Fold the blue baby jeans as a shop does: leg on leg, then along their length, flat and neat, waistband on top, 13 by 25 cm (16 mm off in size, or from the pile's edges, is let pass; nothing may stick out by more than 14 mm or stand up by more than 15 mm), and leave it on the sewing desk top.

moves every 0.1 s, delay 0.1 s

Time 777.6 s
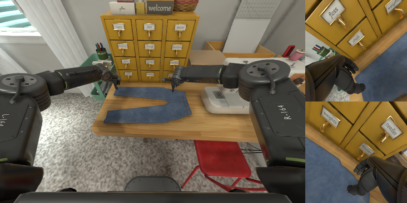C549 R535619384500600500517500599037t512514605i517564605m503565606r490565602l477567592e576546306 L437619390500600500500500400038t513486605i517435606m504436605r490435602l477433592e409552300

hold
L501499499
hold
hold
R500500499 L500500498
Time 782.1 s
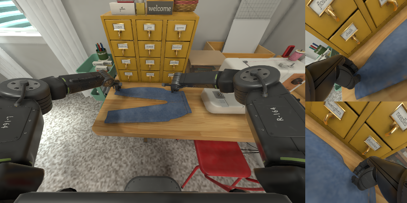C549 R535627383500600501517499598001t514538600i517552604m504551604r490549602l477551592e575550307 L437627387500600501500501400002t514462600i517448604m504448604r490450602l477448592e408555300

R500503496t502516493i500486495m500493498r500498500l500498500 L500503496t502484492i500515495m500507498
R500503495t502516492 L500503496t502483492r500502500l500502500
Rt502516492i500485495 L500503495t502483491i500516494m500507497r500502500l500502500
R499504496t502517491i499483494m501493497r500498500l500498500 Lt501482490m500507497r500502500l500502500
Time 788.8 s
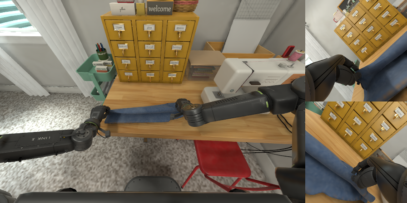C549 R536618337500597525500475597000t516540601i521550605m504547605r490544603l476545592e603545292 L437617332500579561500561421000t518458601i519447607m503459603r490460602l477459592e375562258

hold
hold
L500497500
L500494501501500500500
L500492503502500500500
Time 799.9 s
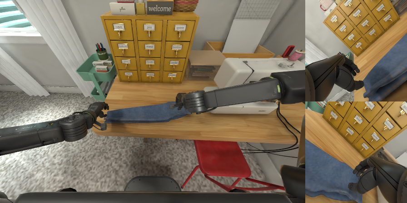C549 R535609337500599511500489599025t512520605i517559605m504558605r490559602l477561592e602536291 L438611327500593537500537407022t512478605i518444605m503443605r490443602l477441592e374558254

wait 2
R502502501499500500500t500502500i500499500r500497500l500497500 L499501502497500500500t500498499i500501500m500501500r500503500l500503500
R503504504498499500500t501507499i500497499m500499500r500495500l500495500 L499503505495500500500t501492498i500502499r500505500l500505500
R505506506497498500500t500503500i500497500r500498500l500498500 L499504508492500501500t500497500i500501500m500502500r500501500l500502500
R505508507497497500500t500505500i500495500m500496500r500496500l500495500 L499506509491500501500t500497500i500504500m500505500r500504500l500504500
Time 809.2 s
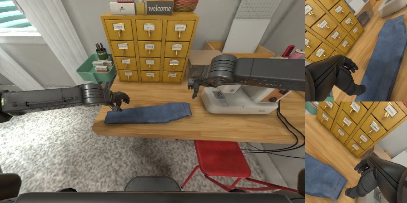C549 R548585340500600500500500600053t513506605i518572606m503572605r489572603l476574592e613531276 L463606334502600505456505411044t513489604i517432605m504432605r489432602l477430591e385549278

R515470498 L538497506499519501500e525491527
R515472498 L539498505499519500500
R515474498 L539499505499518500500
R515476497e505495489 L539500505500517500500
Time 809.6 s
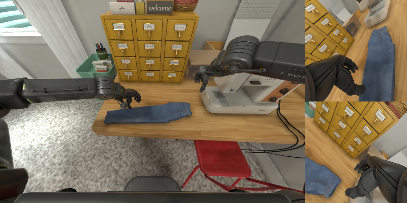C549 R553574339500600500500500600053t513506605i518572606m503572605r489572603l476574592e615529271 L477604336501600502436503423044t513489604i517432605m504432605r489432602l477430591e394546288

R514477498 L539500506500517500500
R513479498 L539501505500517500500
R511482498 L538501505500517500500
R509485498 L537501505500517500500
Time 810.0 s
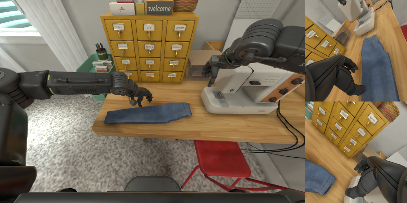C549 R558566339500600500500500600053t513506605i518572606m503572605r489572603l476574592e617528267 L491605338501600501421501439044t513489604i517432605m504432605r489432602l477430591e404545297

R506490498 L536501505500516500500
L535502504500516500500
L533503503500515500500e531506514
R499499499 L531503503500514500500
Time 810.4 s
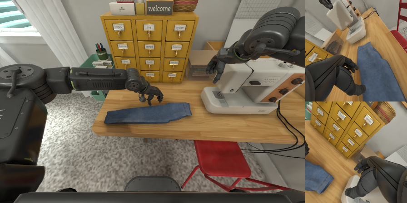C549 R561562338500600499500501600053t513506605i518572606m503572605r489572603l476574592e618528265 L504606340500600500410500456044t513489604i517432605m504432605r489432602l477430591e415547303

L529503503500513500500
L528503503500512500500
L526503503500511500500
L523503502500510500500
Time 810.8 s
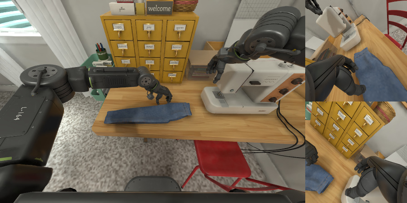C549 R561562338500600499500501600053t513506605i518572606m503572605r489572603l476574592e618528265 L515607342500600500404500472044t513489604i517432605m504432605r489432602l477430591e426550307

L521503502501509500500
L518503501501508500500
L511501501501506499500
hold
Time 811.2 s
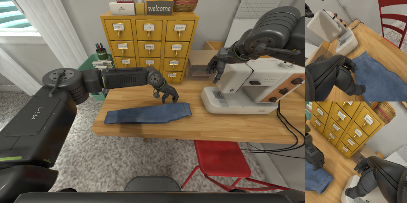C549 R561562338500600499500501600053t513506605i518572606m503572605r489572603l476574592e618528265 L523609343499600500401499484044t513489604i517432605m504432605r489432602l477430591e435554309

L500499499
hold
hold
hold
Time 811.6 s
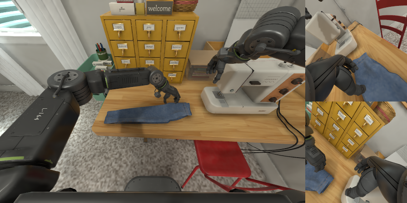C549 R561562338500600499500501600053t513506605i518572606m503572605r489572603l476574592e618528265 L525609343500600500401500487044t513489604i517432605m504432605r489432602l477430591e436555309

hold
R498499499 L498499500
hold
L498500500
hold
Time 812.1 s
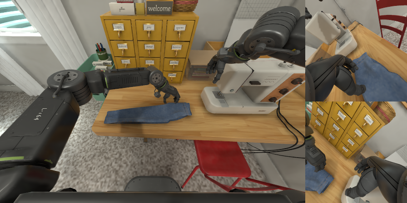C549 R561562338500600499500501600053t513506605i518572606m503572605r489572603l476574592e618528266 L525609344500600500401500487044t513489604i517432605m504432605r489432602l477430591e436555309

hold
hold
L504499499
L509499498500501500500
L514500498500502500500
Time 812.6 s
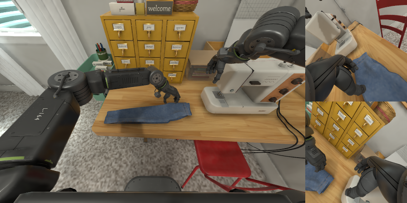C549 R561562338500600499500501600053t513506605i518572606m503572605r489572603l476574592e618528266 L525609344500600500401500487044t513489604i517432605m504432605r489432602l477430591e436555309

L516501498500503500500e518501502
Re499499501 L518503499500503500500
L519503499500504500500
L520504499500504500500
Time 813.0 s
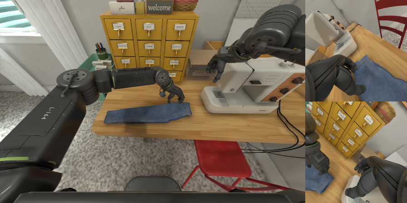C549 R561562338500600499500501600053t513506605i518572606m503572605r489572603l476574592e618528265 L531609344499600500400499490044t513489604i517432605m504432605r489432602l477430591e442555310

L519506499500504500500
L518508498501504500500
L517508498501504500500
L516509498501504499500
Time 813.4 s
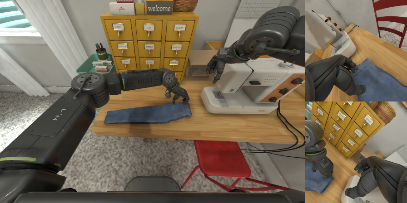C549 R561562338500600499500501600053t513506605i518572606m503572605r489572603l476574592e618528265 L538612343499600500400499496044t513489604i517432605m504432605r489432602l477430591e450558310

L514510499500504499500
L512511499e516517496
L510513499e515518496
L509515499
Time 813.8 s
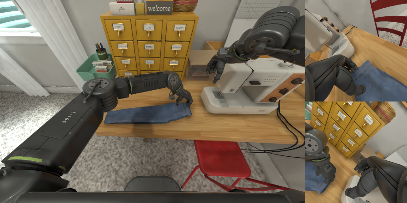C549 R561562338500600499500501600053t513506605i518572606m503572605r489572603l476574592e617528265 L544616343500600499400500500044t513489604i517432605m504432605r489432602l477430591e456562309

L507516499
L505515498
L503513498
L501508499
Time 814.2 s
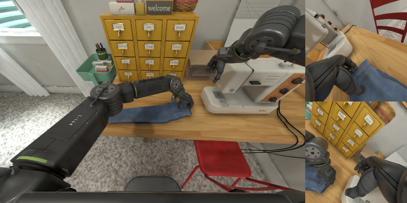C549 R561562338500600499500501600053t513506605i518572606m503572605r489572603l476574592e617527265 L546622343500600499400500500044t513489604i517432605m504432605r489432602l477430591e460567308

hold
L500500499
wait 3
L499500499
L499502499
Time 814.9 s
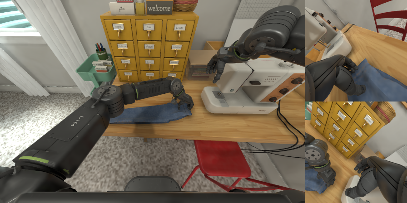C549 R561562338500600499500501600053t513506605i518572606m503572605r489572603l476574592e617527266 L547624343500600500400500500044t513489604i517432605m504432605r489432602l477430591e461568307

L499503499
L499503499
L499503499
L499503499
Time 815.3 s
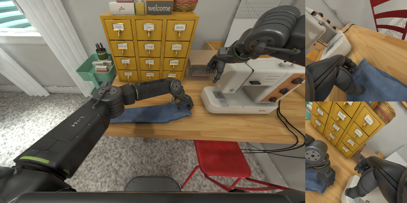C549 R561562338500600499500501600053t513506605i518572606m503572605r489572603l476574592e617527266 L547625344500600500400500500044t513489604i517432605m504432605r489432602l477430591e462569307

hold
L499502499
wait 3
L498502499
hold
hold
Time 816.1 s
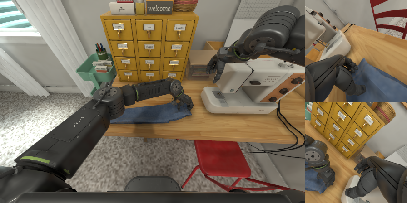C549 R561562339500600499500501600053t513506605i518572606m503572605r489572603l476574592e618528266 L547625344500600500400500500044t513489604i518432605m504432605r489432602l477430591e462569307

L499502499
L499503499i501500500
hold
L498502499t500497500i500501500r500505500l500505500
L497502499t500491500i500505500m500502500r500506500l500506500
L496502499t501482497i499509499m500504499
L496503499t502474494i499515498m500508499r500504500
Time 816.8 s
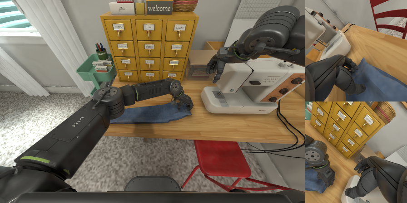C549 R561562339500600499500501600053t513506605i518572606m503572605r489572603l476574592e617528266 L547626344501600500400501500039t513484604i518434605m504433605r489436602l477435591e462570307

L495503499t502475492i499516497m500509499r500505500l500503500
L495502499t501486496m500508500r500506500l500505500
L495502499t500497500i500508499m500506500r500507500l500507500
L495502499t499506503i501503500r500506500l500507500
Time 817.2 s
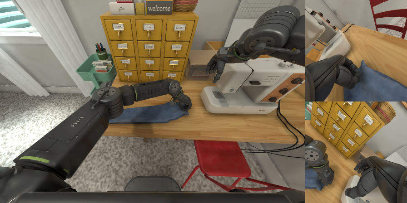C549 R561562339500600499500501600053t513506605i518572606m503572605r489572603l476574592e617527266 L546626344500600500400500500001t515459598i517448603m504444603r490442602l477440591e460570307

L495502499t499507503i501501501m500501501l500504500
L495502499t499510503i500497501m500499501r500500499l500500501
L495502499t499512504i500496502m500499502r500499500l500498500
L495503499t499511504i500496502m500499502r500498500
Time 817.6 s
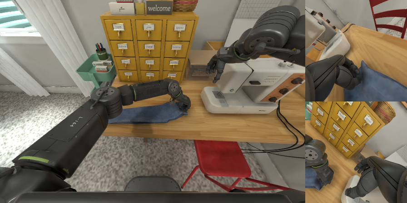C549 R561562339500600499500501600053t513506605i518572606m503572605r489572603l476574592e617527266 L545626344500600500400500500008t513467601i517448604m504445604r489445602l477444592e459570308

L495503499t499507502i500496501m500498501r500502500l500502500
L495503499t500495499i500501500m500501500r500505500l500505500
R499500500 L495503499t501485496i500507498m500504499
L495503500t503477491i500512496m500507498
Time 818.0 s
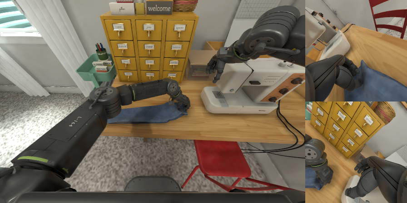C549 R561562339500600499500501600053t513506605i518572606m503572605r489572603l476574592e617528266 L544626344500600500400500500015t513472603i517446605m504444604r489446603l477446592e458570308

L495503500t503477489i500513495m500507498
L494503499i500511496m500506498r500503500l500502500
L494502499t502489494m500504499
L493502499t502490495i499511496l500502500
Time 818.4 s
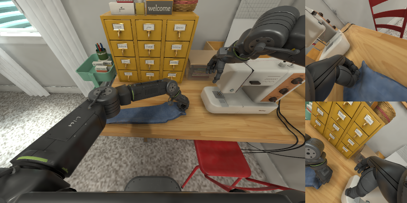C549 R561562339500600499500501600053t513506605i518572606m503572605r489572603l476574592e617528266 L543626344500600500400500500000t513456598i518452603m504451602r489450602l477449592e457570308

L500499499500500500500t499512507i500499502m500499503r500505500l500504500
Lt499510507m500500503r500506500l500505500
Lt500508505i500501501m500501502r500506499l500505500
Lt500500502i500502501m500502501r500507499l500505500
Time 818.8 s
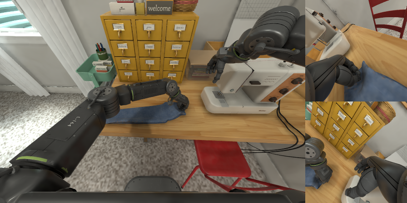C549 R561562339500600499500501600053t513506605i518572606m503572605r489572603l476574592e618528266 L543626344500600500400500500000t512463603i518453604m504453604r489455603l477453592e457570308

Lt500498501i500502501m500503501r500506499l500505500
Lt500497501i500503501m500503501l500505500
Lt500496500i500505500m500504501
Li500506499m500505500
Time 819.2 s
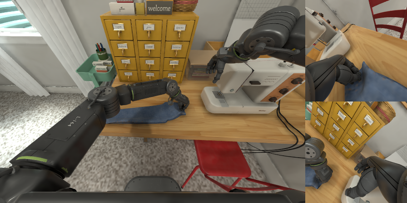C549 R561562339500600499500501600053t513506605i518572606m503572605r489572603l476574592e618528266 L543625344500600500400500500000t512463605i517455606m504456605r489461602l476459592e457570308

Lt500500499i500501499m500501499r500495500l501497500
L500502499t501508499i500497499m500496499r500493500l500493500
L501502499t501508498i500495499m499494499l500493500
L503502499t501507498i500494499m499494500r500495501
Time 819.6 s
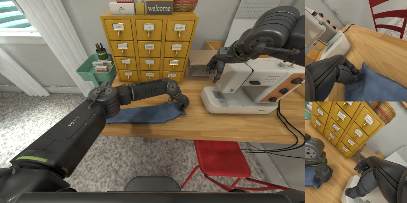C549 R561562339500600499500501600053t513506605i518572606m503572605r489572603l476574592e617528266 L543625344500600500400500500000t512465604i518456606m504456604r489457602l477456592e457570308

L505502499t501506499i500493500l500496500
L506501499i500495500m500496501r500500501l500499500
L507500499t501494499i500502500m500500501r500504500l500503500
L508500499t502482494i500509498m501504499
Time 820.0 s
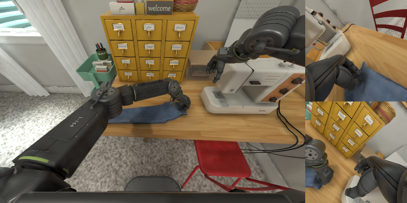C549 R561562339500600499500501600053t513506605i518572606m503572605r489572603l476574592e618528266 L545626344500600500400500500005t513470602i517453603m503453604r489454603l476452592e459570308

L508500499t503473488i499514495m501507498
L508501499
L508500498t503485493i499510496m500503499
L507500499t503489495i500509496m500502499l500501500
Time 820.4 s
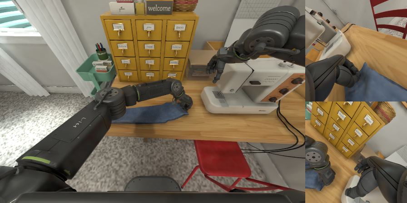C549 R561562339500600499500501600053t513506605i518572606m503572605r489572603l476574592e618528266 L548626344500600500400500500000t512459600i516455604m504457603r489458602l476455592e463570307

L507501499t503491497i501508497m500501500r500501500
L506501499t501509504i501498501m500496502r500495500l500496500
L505500499i501497502m500495503l501495500
Lm499495503
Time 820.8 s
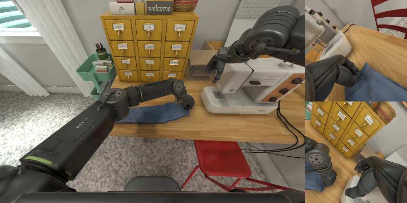C549 R561562339500600499500501600053t513506605i518572606m503572605r489572603l476574592e618528266 L551626344500600500400500500000t512463603i518455604m504456604r489456602l476454592e466570306

Lt500505502i500497501m499496502
Lt500505501
L499501499t501505502
hold
L499499499
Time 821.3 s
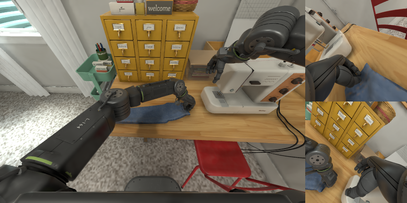C549 R561562339500600499500501600053t513506605i518572606m503572605r489572603l476574592e617528266 L552625344500600500400500500002t512467604i518452606m503452606r489453602l477451592e467570306

L499497499t501505501
L499495499i500501500m501500500
L499492499t501504501
L499489499t500505500i500499499m500499499r500497500l500497500
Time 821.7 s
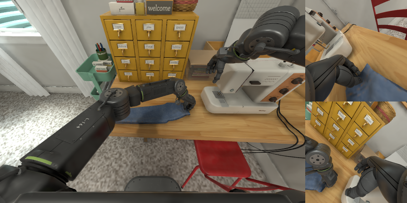C549 R561562339500600499500501600053t513506605i518572606m503572605r489572603l476574592e617527266 L552624344500600500400500500006t513470605i518452606m503451606r489453602l477451592e467570306

L498488499t500507500i500495500m500496499r500494500l500495500
L496488499t500500499i500498499m500499499r500498500l500498500
L494489499t500503499i500494500m500495500r500494500l500494500
L493491499t500500499i500497500m500498500r500498500l500497500
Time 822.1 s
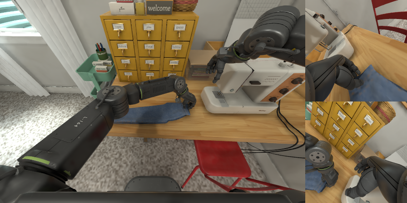C549 R560562339500600499500501600053t513506605i518572606m503572605r489572603l476574592e617527266 L551621344500600500400500500012t513474605i518450605m503449605r489449602l477448592e466568306

L492493499t500506500i500492500m500492500r500492500l500493500
L492495499t500502500i500497500m500497500r500498500l500498500
L492497498t500507500i500493500m500493500r500493500l500493500
L492498499t500503500i500498500m500498500r500498500l500497500
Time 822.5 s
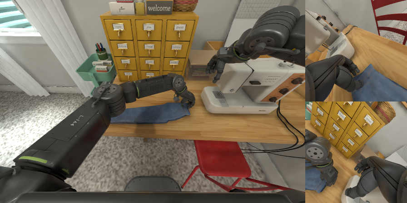C549 R561562339500600499500501600053t513506605i518572606m503572605r489572603l476574592e617527266 L549618344500600500400500500022t513478604i518443605m503443605r489443602l477442592e463567307

L493499499t500508500i500493500m500493500r500493500l500492500
L494499499t500502500i500498500m500498500r500498500l500498500
L493500499500500499500t500507500i500493500m500493500r500493500l500494500
L493501499500500498500t500502500i500498500m500498500r500498500l500498500
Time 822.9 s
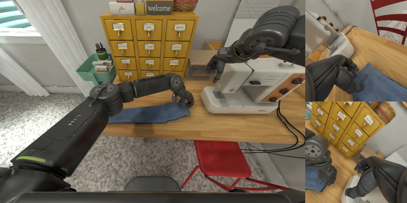C549 R561562339500600499500501600053t513506605i518572606m503572605r489572603l476574592e617527266 L547618344500600500400500500033t513483604i518438605m503438605r489437602l477436592e460567308

L494501499t500507500i500493500m500493500r500493500l500493500
L495501499500501498500t500511500i500490500m500490500r500490500l500492500
Lt500513500i500487500m500487500r500487500l500490498
L498501499t500510500
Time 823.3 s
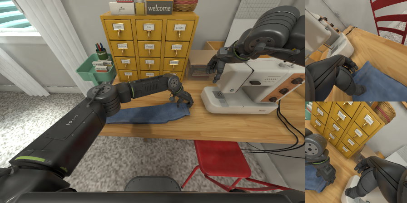C549 R561562339500600499500501600053t513506605i518572606m503572605r489572603l476574592e617527266 L545619344503600500400503500052t513493605i518428605m503428605r489428602l477427592e457568308

Ll500495498
hold
hold
hold
L496502498501499500500
